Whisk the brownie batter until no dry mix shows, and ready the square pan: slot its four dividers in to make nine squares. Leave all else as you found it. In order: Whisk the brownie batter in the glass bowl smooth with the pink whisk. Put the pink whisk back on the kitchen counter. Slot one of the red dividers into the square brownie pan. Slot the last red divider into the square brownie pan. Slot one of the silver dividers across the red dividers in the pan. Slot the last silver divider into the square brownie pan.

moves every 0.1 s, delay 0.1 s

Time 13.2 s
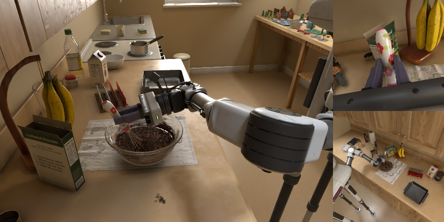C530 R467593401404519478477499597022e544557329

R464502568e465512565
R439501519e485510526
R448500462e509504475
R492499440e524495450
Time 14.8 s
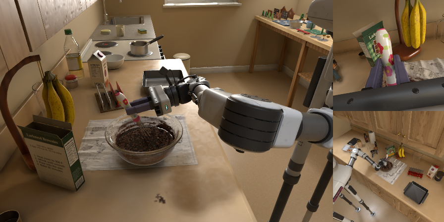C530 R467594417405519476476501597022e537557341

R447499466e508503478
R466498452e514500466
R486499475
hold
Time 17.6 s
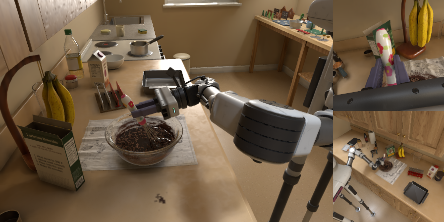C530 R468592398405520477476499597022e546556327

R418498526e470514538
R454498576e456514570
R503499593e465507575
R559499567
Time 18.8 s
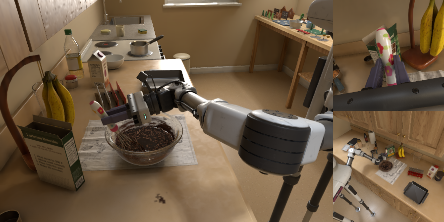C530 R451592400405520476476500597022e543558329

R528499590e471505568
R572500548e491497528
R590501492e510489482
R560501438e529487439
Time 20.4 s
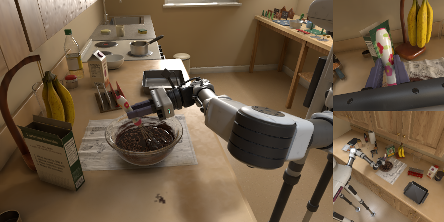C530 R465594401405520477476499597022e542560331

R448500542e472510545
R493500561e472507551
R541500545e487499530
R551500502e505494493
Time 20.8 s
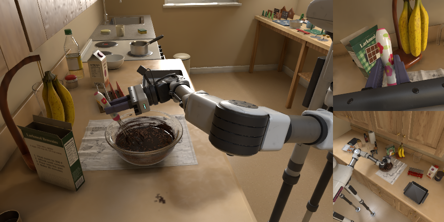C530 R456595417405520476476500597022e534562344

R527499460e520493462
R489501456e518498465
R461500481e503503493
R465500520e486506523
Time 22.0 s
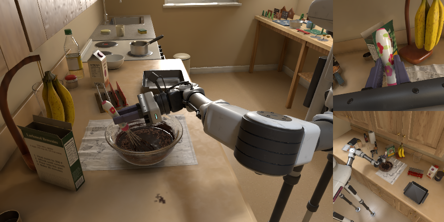C530 R455594403405520476476500597022e539561334

R477500518
R496499504
hold
hold
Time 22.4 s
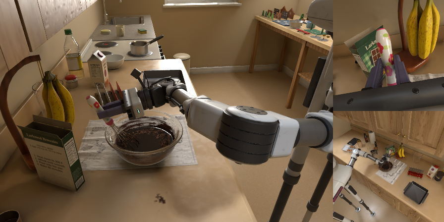C530 R450594408405520477476500597022e536562339

hold
hold
R500500501
R500500501
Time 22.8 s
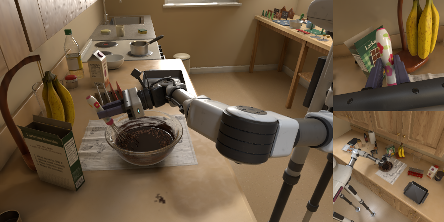C530 R449595408405520477476500597022e536562339

hold
hold
hold
hold
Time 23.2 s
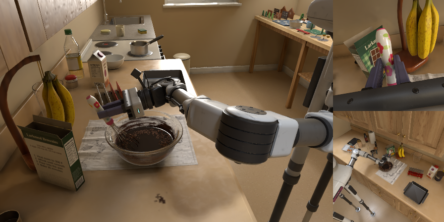C530 R449595408405520477476500597022e536562339

hold
hold
hold
R523499501
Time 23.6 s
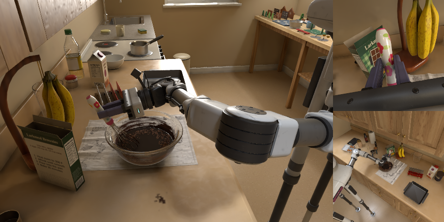C530 R449595408405520477476500597022e536562339

R547498502
R561498504e507490493
R558500511e501491504
R535498533
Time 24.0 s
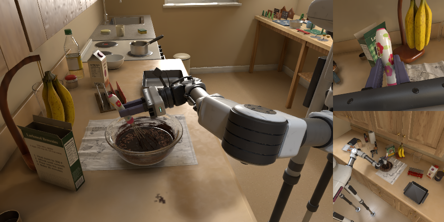C530 R468594410405520477477499597022e538560337

R502495553
R457494547
R425495520
R428496468e505503483
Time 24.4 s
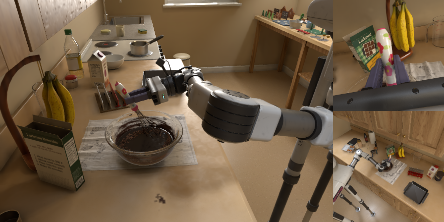C530 R458592427405520476475500597022e531562354

R457498426e522496445
R508499412e539488424
R553500428e546486429
R580502479499500500500e527487466
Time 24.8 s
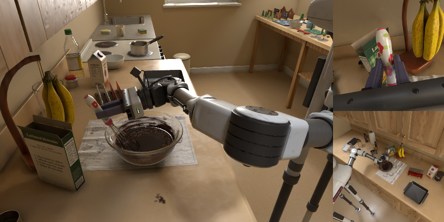C530 R457592397405520477477499597022e544559328

R581501529e495492512
R545501570e465499557
R500500587500499500500e455508582
R452500569e467511568
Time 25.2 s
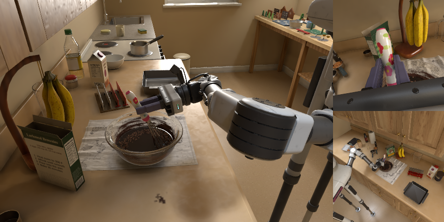C530 R476592419405519476476500597022e535558345

R419499532e484510537
R421498476
R448499431
R498499412e535493425
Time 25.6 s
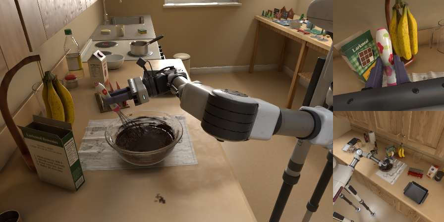C530 R449592420405520476475501597022e531561353

R544500421e547485425
R576501469e532486458
R584502519e503490502
R554501563e470497549
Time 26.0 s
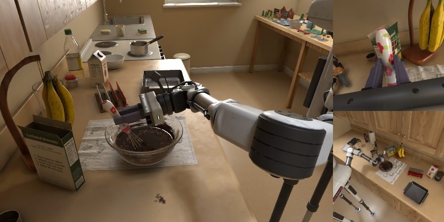C530 R473592400404519478477499597022e545556328

R511499586e456505579
R461500572e464511570
R423501536e481513539
R422501483e499509494
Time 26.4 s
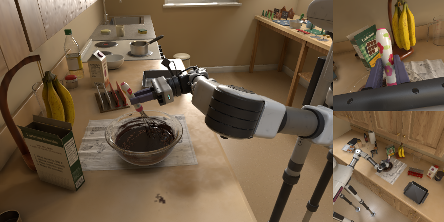C530 R462592427405520475475501597022e531559354

R447501441e515502457
R491500422e530494434
R532500426e540488432
R563501464e531487457
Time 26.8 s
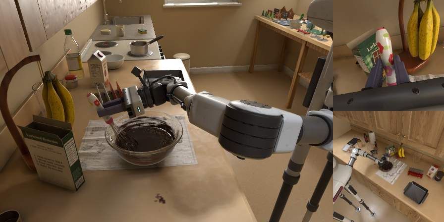C530 R452593403405520477476500597022e537559339

R575501507e509489493
R554501552e478497538
R517498580e460504570
R468497575e463511573
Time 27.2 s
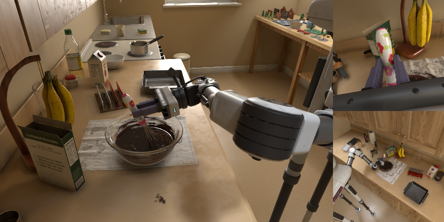C530 R475592416405519477476500597022e537556343

R430496548e478511549
R423497493e496508503
R440498443e513502460
R485499414e531494430
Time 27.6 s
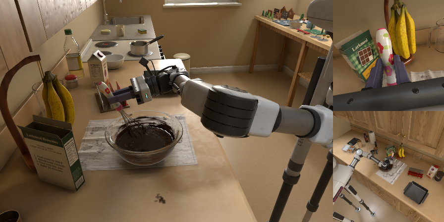C530 R451592422405520476475501597022e531559354

R532500413e546487422
R570501454e538484448
R586501505e513487489
R563501553e478495537
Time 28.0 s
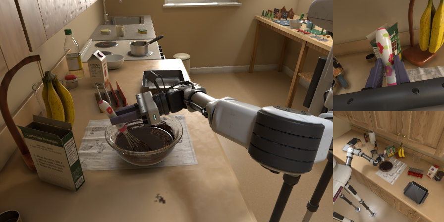C530 R471591399404519478477499597022e546554328

R524500582e457506573
R473499579e461510575
R431499554e475513555
R418498501e493510510
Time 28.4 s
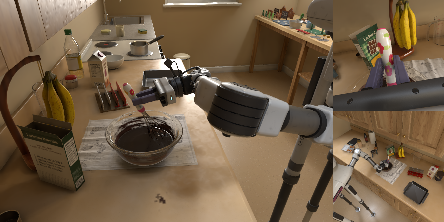C530 R464592428405520475475501597022e532557355

R431499449e510504465
R473499417e528496432
R522499410e544487421
R562501445e540484442
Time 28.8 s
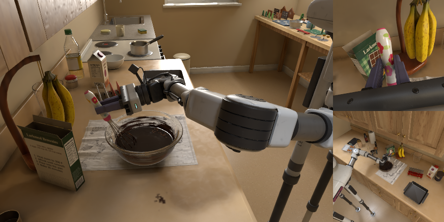C530 R449592405405520477476500597022e536558343

R580504496e517488482
R560505545e483497529
R523504574e461507564
R477503567e464511564
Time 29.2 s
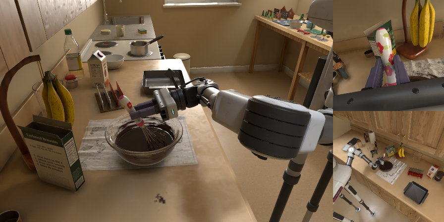C530 R475593413405519477476500597022e538555340

R442502541e478513542
R437501494e496508503
R453500455e511503468
R475499451e516498462
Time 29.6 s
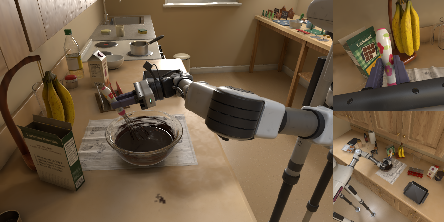C530 R453594415405520476476500597022e535558346

R491499473
hold
hold
hold
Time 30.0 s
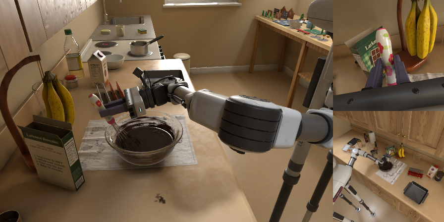C530 R451594409405519477476500597022e537558341

hold
hold
R500499498
hold
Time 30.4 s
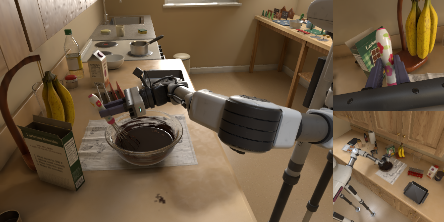C530 R451594409405519477476500597022e537558341

hold
R500500500
hold
hold
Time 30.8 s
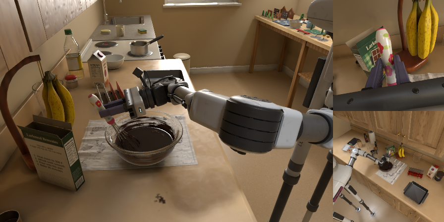C530 R451594408405519477476500597022e537558340

hold
hold
hold
hold
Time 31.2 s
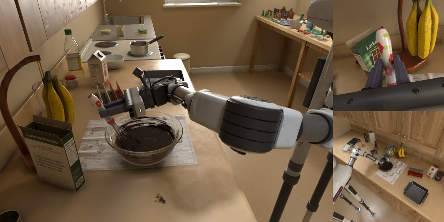C530 R451594408405519477476500597022e537558340

hold
R503500502
R520500511
R540500519
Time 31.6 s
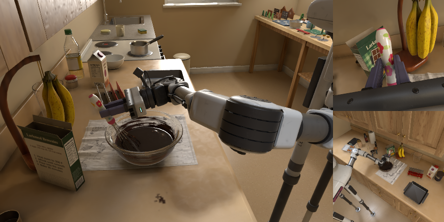C530 R454594410405520477476500597022e537557341

R556500517e500492505
R558500503e505490497
R538497471e519489472
R508496445e532491452
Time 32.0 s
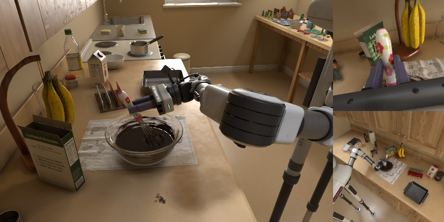C530 R475593410405519477477500597022e540554338

R461495449e524498463
R426495477e500508495
R426496531e470514539
R454498576e457515570
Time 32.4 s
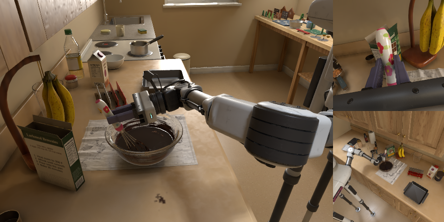C530 R455591397405520476475500597022e545554329

R510498589e466507570
R559500569e483499548
R584500514e503490501
R579502458e522486457
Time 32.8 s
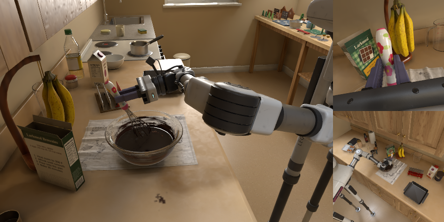C530 R468591426405519477477500597022e533556352

R533502418e539489426
R481501411e545495425
R435500446e521504464
R416499496e486512513
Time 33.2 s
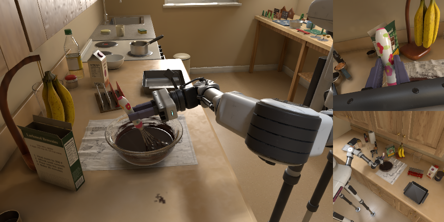C530 R466591396405519477476500597022e547554327

R434499553e460515556
R473499588e457513576
R531499585e472504563
R575500552e491494532
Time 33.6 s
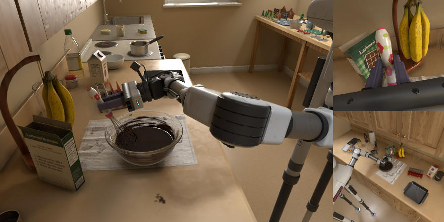C530 R453592423405520476476500597022e532559352

R585500490
R566501438
R512502413
R460501420e540497437
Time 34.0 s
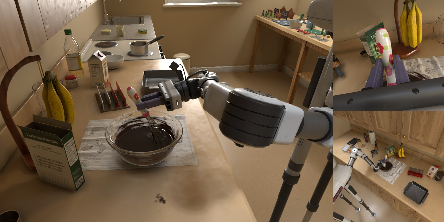C530 R477591406405519477477499597022e542555333

R424499465e508505484
R417498520e473513533
R449499571e456514567
R495499593e462510576
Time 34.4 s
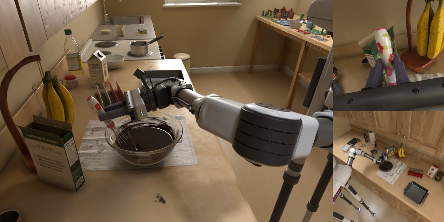C530 R448592408405520476476500597022e537559340

R551499573e480500551
R585501530e498492514
R579500469e517488466
R549501426e535489431
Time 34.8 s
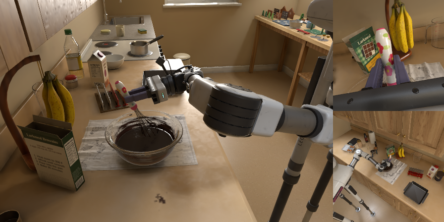C530 R474591422405519477477500597022e535557348

R491503419e539495429
R440504440e525504457
R423504493e491512506
R439503546e466514548
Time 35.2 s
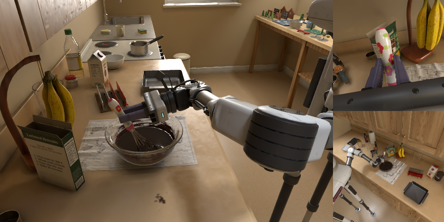C530 R462592397405520476475500597022e545556329

R488502570e465510560
R536502561e480502545
R556501514
R548500467
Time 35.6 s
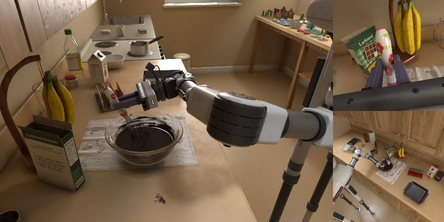C530 R463594421405519477477500597022e533560348

R508500450
R468500463e514499473
R457500499e495503506
R472499532e482505532
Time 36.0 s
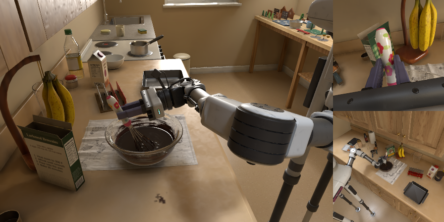C530 R461594405405520476476500597022e540558335

R508500542e483503534
R538500529e492499519
R543500489e509494484
R526500453e525491455
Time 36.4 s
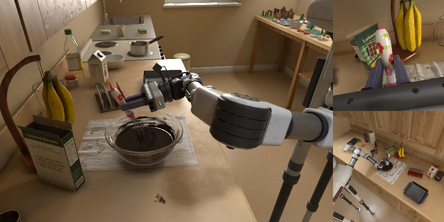C530 R467594418405519477477500597022e534559345

R486500453
R452499478
R461496507
R491491523
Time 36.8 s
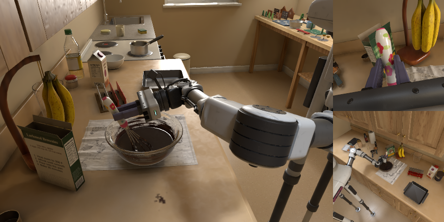C530 R459593404405520476476500597022e540559334

R501475518e497488514
R491459505e505480505
R482446497e510477500
R481440496e506490498
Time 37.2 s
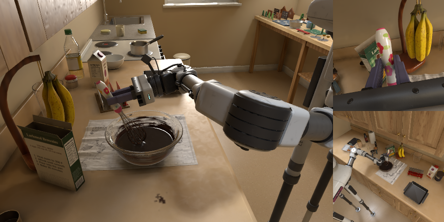C530 R455578409405520476476500597022e540552339

R485449497e502498498
R489465497
R494482499
R498493500
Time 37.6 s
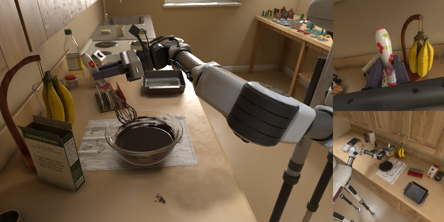C530 R450563408405520476476500597022e541551339

hold
hold
hold
hold
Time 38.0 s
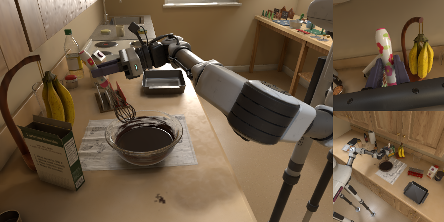C530 R450562408405519476476500597022e541551339

hold
R500501501
hold
hold
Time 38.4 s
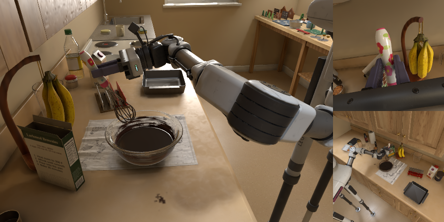C530 R450562408405519476476500597022e541551339

hold
hold
hold
hold
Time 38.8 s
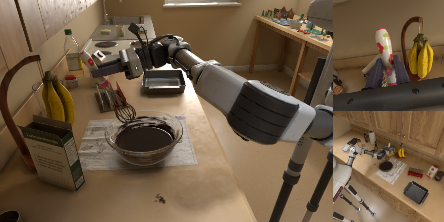C530 R450562408405519476476500597022e541551339

hold
hold
hold
R500502493501500497500
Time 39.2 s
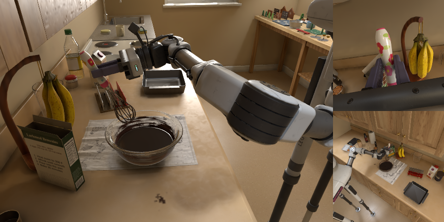C530 R450562408405519476476500597022e541551339

R499506483502500492500
R498513467504500485500
R498520456506500479500
R500527448507499476500
